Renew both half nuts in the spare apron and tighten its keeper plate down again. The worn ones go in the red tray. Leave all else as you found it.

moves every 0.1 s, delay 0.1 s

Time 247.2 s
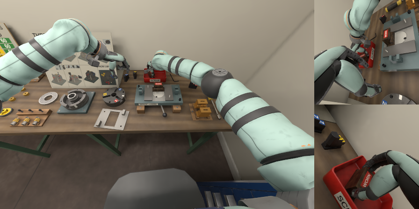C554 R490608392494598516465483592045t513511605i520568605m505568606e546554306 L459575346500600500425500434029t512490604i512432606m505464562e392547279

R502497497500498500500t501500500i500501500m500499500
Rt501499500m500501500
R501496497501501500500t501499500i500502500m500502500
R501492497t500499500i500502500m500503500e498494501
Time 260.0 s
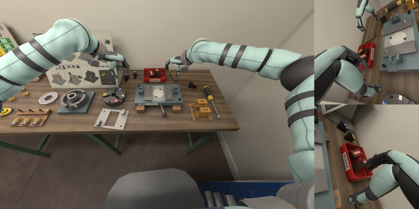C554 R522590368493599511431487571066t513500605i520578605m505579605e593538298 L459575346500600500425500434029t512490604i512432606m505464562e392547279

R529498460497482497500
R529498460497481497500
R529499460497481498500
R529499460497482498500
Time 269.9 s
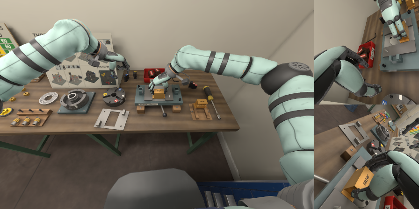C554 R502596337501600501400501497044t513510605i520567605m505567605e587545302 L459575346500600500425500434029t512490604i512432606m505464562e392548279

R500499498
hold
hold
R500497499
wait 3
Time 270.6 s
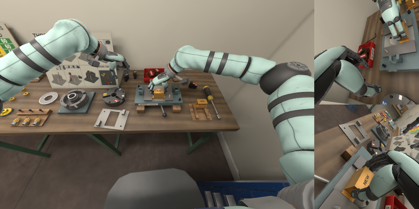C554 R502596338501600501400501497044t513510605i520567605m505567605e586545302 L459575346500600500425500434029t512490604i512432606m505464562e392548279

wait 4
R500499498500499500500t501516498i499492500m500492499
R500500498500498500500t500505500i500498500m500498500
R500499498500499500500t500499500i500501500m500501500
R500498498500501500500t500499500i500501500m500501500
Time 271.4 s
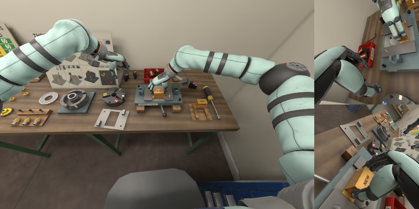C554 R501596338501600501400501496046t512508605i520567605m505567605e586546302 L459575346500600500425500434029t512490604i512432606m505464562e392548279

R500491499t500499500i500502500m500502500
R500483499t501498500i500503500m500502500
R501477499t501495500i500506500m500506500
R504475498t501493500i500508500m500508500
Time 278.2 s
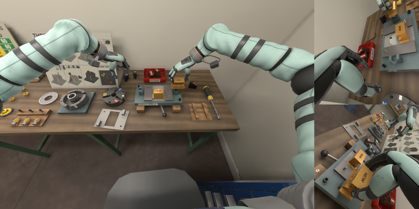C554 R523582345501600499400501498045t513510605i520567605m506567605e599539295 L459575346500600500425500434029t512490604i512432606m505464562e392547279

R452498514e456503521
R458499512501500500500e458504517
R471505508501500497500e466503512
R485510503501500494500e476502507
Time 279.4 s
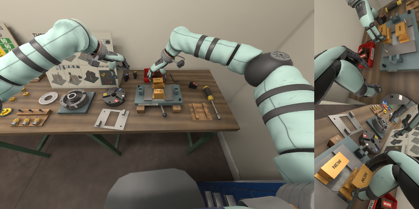C554 R501589352510599500401510497045t513510605i520567605m505567605e573541306 L459575346500600500425500434029t512490604i512432606m505464562e392547279

R500498498500500499500
R500501498
R501503498
R501503498500501500500
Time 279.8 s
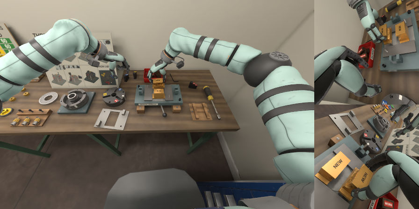C554 R501591352511599500401511497045t513510605i520567605m505567605e573541306 L459575346500600500425500434029t512490604i512432606m505464562e392547279

R501503498
R501502498
R500501498
R500501498
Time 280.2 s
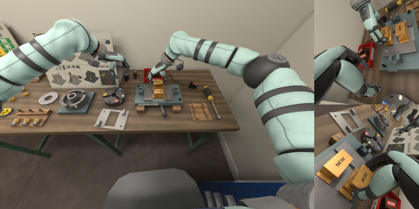C554 R501593352511599500401511498045t513510605i520567605m505567605e573542306 L459575346500600500425500434029t512490604i512432606m505464562e392548279

R500500498
hold
R500498498
R499497498
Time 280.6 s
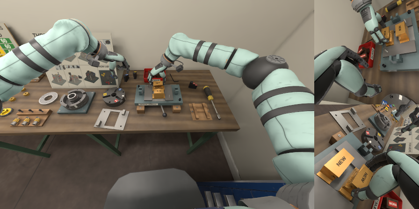C554 R501594352511599500401511498045t513510605i520567605m505567605e573543306 L459575346500600500425500434029t512490604i512432606m505464562e392547279

R499497499t500523495i500489499
R499497499
R500497498500500502500
R502497498500500504500
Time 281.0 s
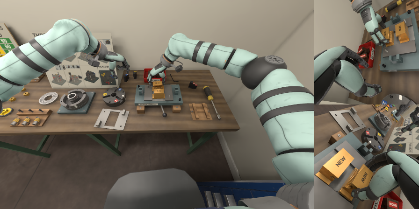C554 R500594352511599500401511498045t513510605i520567605m505567605e573543306 L459575346500600500425500434029t512490604i512432606m505464562e392547279

R503499499500500505500
R502500499500500505500
R502499498500500504500
R502500498500500503500
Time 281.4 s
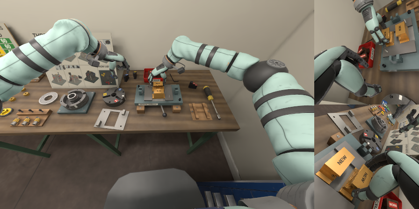C554 R501595352504600499400504498044t512510604i520567605m505567605e575546305 L459575346500600500425500434029t512490604i512432606m505464562e392548279

R502500498500500502500
R502499498
R501500498
hold
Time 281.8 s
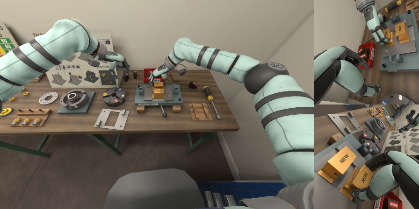C554 R501596352501600499400501498044t512510604i520567605m505567605e577548305 L459575346500600500425500434029t512490604i512432606m505464562e392548279

hold
R500497499500500500500
Rt502523496
hold
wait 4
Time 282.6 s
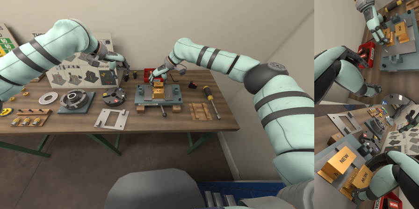C554 R501596352501600499400501498045t512510605i520567605m505567605e577548305 L459575346500600500425500434029t512490604i512432606m505464562e392548279

hold
Rt502522496m500489497
R500499498500499500500t501511499i500495500m500495499
R501500498500498500500t500499500i500501500m499500500
Rm500501500
R501498499500501499500t500498500i500502500m500502500
R501492499t500498500i500502500m500502500
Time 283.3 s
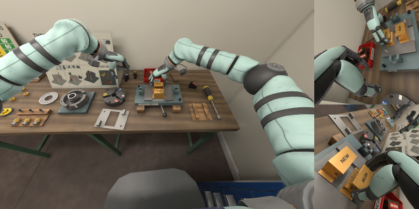C554 R501596352500600499400500497048t512508605i520569606m505569605e577548305 L459575346500600500425500434029t512490604i512432606m505464562e392548279

R501484499500501500500t500497500i500503500m500503500
R500479498t500492500i500508500m500508500
R500476498t500494500
R500478499
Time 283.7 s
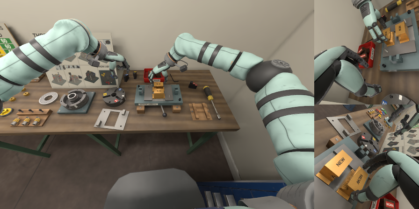C554 R501591352501600499400501498055t512505605i521572606m505572605e577545305 L459575346500600500425500434029t512490604i512432606m505464562e392548279

R500481499
R501489499
hold
hold
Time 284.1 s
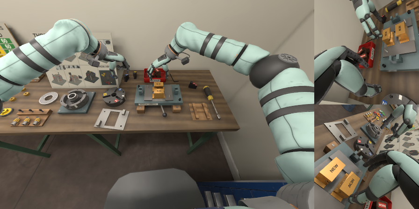C554 R502584352501600499400501498064t512501605i521578606m505578605e577541305 L459575346500600500425500434029t512490604i512432606m505464562e392548279

hold
hold
hold
R501498498
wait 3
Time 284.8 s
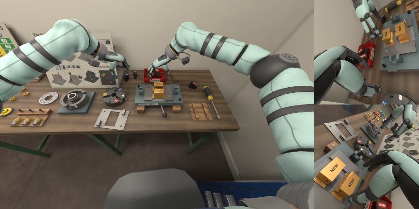C554 R502584352501600499400501498064t512501605i521578606m505578605e577541305 L459575346500600500425500434029t512490604i512432606m505464562e392548279

Ri499501500m501499500
Rt500497500i497504500m500489498
Rt500493500i495508500m499472486
Rt500490499i494509499m499462467
Rt501492498i495507498m500471462
Rm501486474
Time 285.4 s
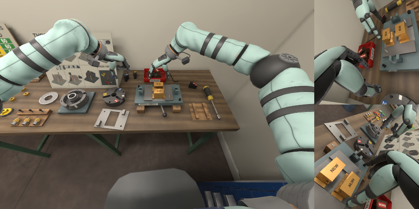C554 R502584352501600499400501498060t512493604i515587605m504544584e577541305 L459575346500600500425500434029t512490604i512432606m505464562e392548279

hold
Rm501499494
hold
Rm500500497
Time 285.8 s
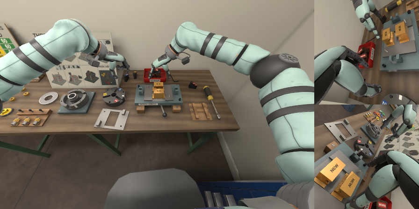C554 R502584352501600499400501498059t513490603i513586605m505537564e577541305 L459575346500600500425500434029t512490604i512432606m505464562e392548279

hold
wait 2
R496499496500504501500t500511502i500496501 L497499495500498499500t500499500
R492498492499510501500t500516502i500490501 L494500490499495498500t501494500i501505500
R485497487498517502500t500517501i500488500 L489500483499493498500t500497501i500502500
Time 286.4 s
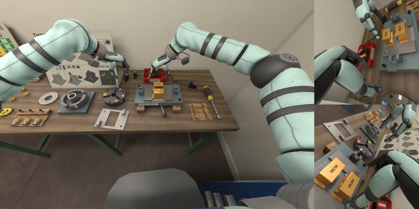C554 R501584351500600499400500501057t513491603i513585605m505537563e578541305 L458575345501600500426501433029t512490604i512432606m505464562e391548278

R478497484498523503500t499513500e504486497 L485500478499490497500t501495500i501505500
R474497480497529504500t500510500 L480502473498487496500t500501500i500500499
R470496477497533504500t500504500i500496499 L476503468497485495500
R469496476496535505500t500504500 L475504466496483494500i500499500
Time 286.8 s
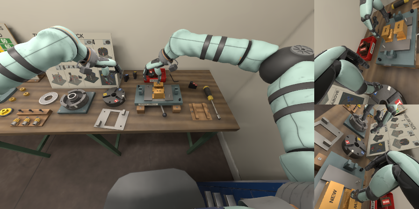C554 R492583345496600496406497535033t513509604i513572606m505537563e579534304 L452577336506600499437502422023t513485604i513436605m505464562e382547269

R469497475496535505500i500495500 L474503465496483494500
R469497475496535505500t500498500i500499500 L474503465496483494500
R469496477496536505500t500505500i500494500m500500499 L475504465496483495500
R469496477497536506500t500501500i500498500m500499500 L476506466497482495500
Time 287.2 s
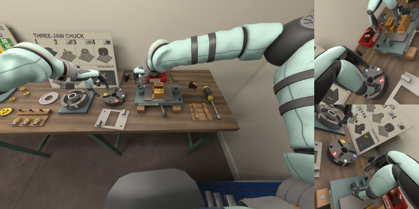C554 R478583334487599495437496578027t513512604i513568605m505537563e569521303 L441579321516599496460503408025t513487604i513435605m505464562e371542251

R470497477497535506500t500506499i500494499m500500499 L477509467497482494500
R473501479496535505500t500499500i499500500m500500501e445485491 L480519472497486495500
R476507481496534505500 L485528479497491497500
R480521484498525504500i500502500 L492534488
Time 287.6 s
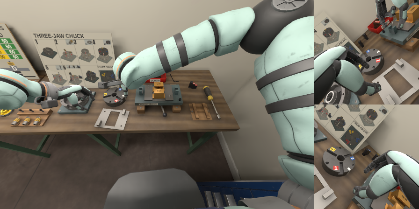C554 R464583325477597499486497599022t513516604i513564605m505537562e547514302 L431585308525597498485501401025t513487604i513435605m505464562e366533232

R485534488499514502500i500501500 L498536495499499500500
R493540494 L501532499
R499538498m500500499 L502525499
R502528499 L502516499
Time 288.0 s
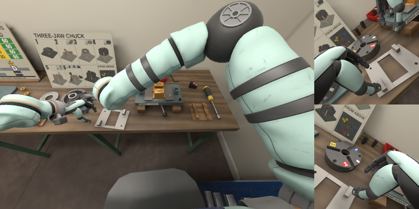C554 R457597320475597503511500599025t513514604i513566605m505537563e532519300 L429600305526596497488500401025t513487604i513435605m505464562e366538231

R502517498 L501509498
R501507498 L501503498
L501500499
hold
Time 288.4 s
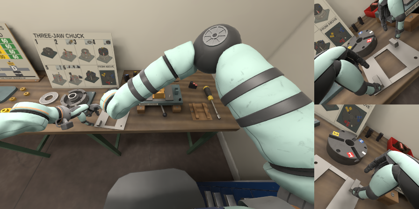C554 R457606320474597503511500599025t513513605i513566605m505537562e529525301 L429606304526596497488500401025t513487604i513435605m505464562e365541231

hold
hold
hold
R502498499
L502498499
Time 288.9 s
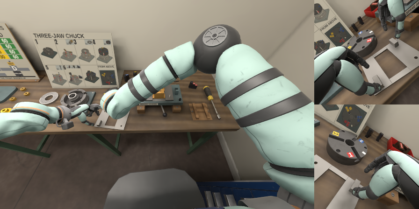C554 R457606320474597503511500599025t513513605i513566605m505537562e529526301 L429606304526596497488500401025t513487604i513435605m505464562e365541232

hold
hold
hold
R501506500t500501500i500499500 L501506499t500499500i500501500
R501514500500501500500 L500514499
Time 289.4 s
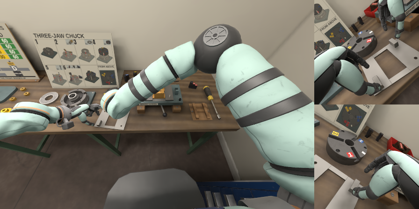C554 R457606320474597503511500599025t513513605i513566605m505537562e530525301 L429606304526596497488500401025t513487604i513435605m505464562e365541232

R500518499 L500517499501499500500
R500517499 L501516499
R501513499 L501512499
R501508499 L501508499
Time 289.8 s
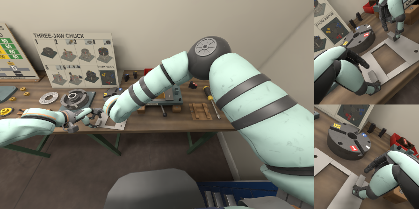C554 R457613320475597503512500599024t513514605i513565605m505537562e528531301 L429613304526596498489501401024t513486604i513435605m505464562e365547232

R501503499 L501503499500500501500
R501500499 L501500499
hold
hold
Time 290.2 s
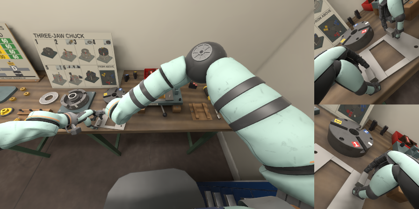C554 R457616321475597503512500599024t513514605i513565605m505537562e527533302 L429616305526597498489500401024t513486604i513436605m505464562e365549233

Rt500503500i500497500 Lt500497500i500503500
Rt500505500i500495500 Lt500495500i500505500
Ri500495500 Li500505500
Rt500504500i500495500 Lt500496500i500505500
Rt500504500i500495500 Lt500496500i500505500
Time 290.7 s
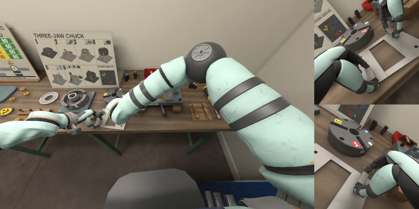C554 R457616320474597503512500599018t513518605i513561605m505537562e527533302 L429616305526597498489500401018t513482604i513440605m505464562e365549233

Rt500504500i500495500 Lt500496500i500505500
Rt500504500i500499500 Lt500496500i500501500
Rt500503499i501496499 Lt500498499i500504499
Rt500509498i501490498m500500499 Lt500492498i501510497m500500499
Rt501514496i502484495m500500497 Lt501486496i502516495m500500497
R501497499t501516496i502483495 L501498499t501485496i502517495
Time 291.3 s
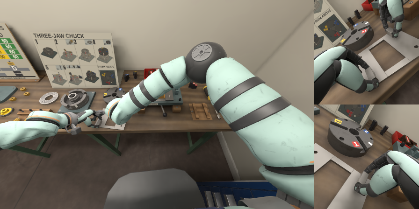C554 R457616320474597503512500599013t513521604i513557605m505537561e527533301 L429616305526597498489500401013t513479604i513443605m505464561e365549233

R501494498t501517495i502483495m500500497 L501494499t501485496m500500497
R501489498m500500497 L501489499m500500497
R502482499 L501482498
R502477499m500500497e503484498 L501476498t502484496m500500497
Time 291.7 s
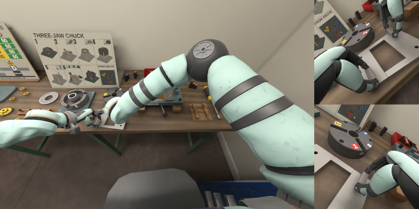C554 R457614320474597503512500599012t513522604i512557605m505537558e528532301 L429614304526597497489500401013t512479604i512444605m505463558e365548232

R502469499e504479497 L502469499
R502462499e507477497 L501463499
R502458499m500500498e509474496 L502458499m500500498
R504457501 L504457500
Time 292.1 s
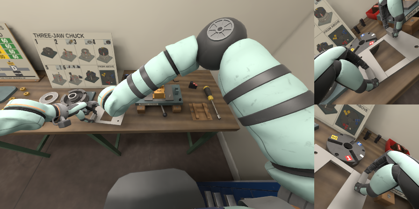C554 R457600320474597503512500599012t513521604i512556605m505537555e530523300 L429600304525597498489500401012t513479604i512444605m506463555e366539231

R513462506500499500500 L513461504
R523470511m500501499 L523468510500499500500t501485496m500499499
R531482517499498500500 L532481515500498500500
R536493521499498500500 L537491518500497500500
